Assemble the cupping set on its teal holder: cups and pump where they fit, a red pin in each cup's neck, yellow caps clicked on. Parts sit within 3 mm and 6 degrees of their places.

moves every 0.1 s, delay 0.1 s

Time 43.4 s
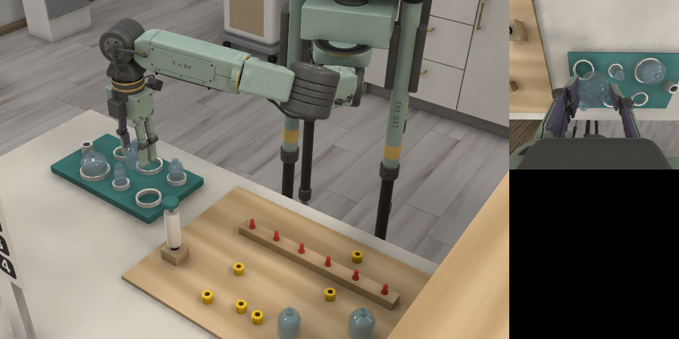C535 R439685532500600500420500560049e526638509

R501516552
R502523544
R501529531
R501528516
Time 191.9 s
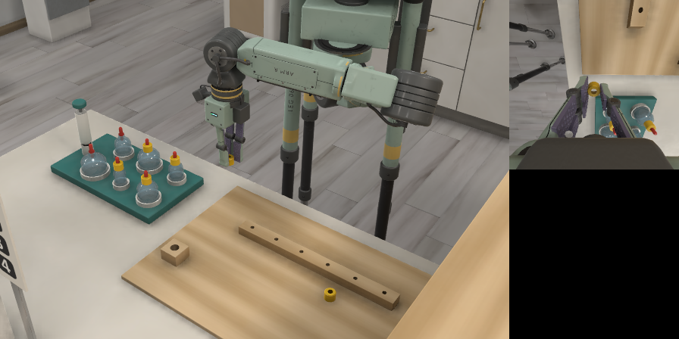C535 R484691536500600500440500420019e572640507

R450490529e436498496
R449490527e437497501
R448490527e436502504
R449490525e439503508
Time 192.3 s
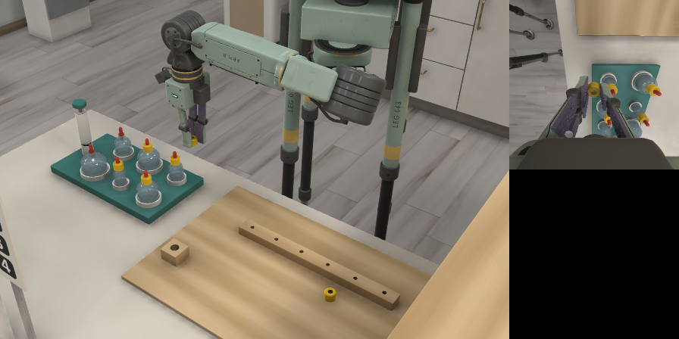C535 R464686548501600500440501420019e545638505

R448491524e442499515
R447490524
R448491524
R449494523
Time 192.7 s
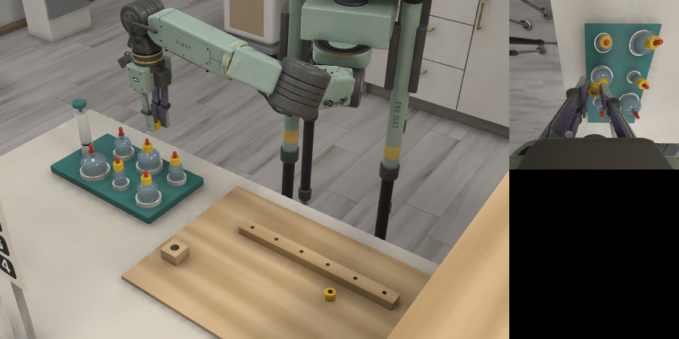C535 R443682558501600500440501420019e521638511

R451500522
R461508517
R473513511
R486514505
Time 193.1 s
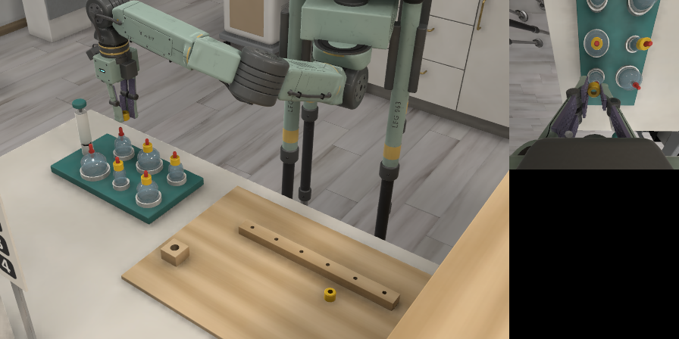C535 R425684567501600500440500420019e503637521

R495511501
R500507499
hold
hold
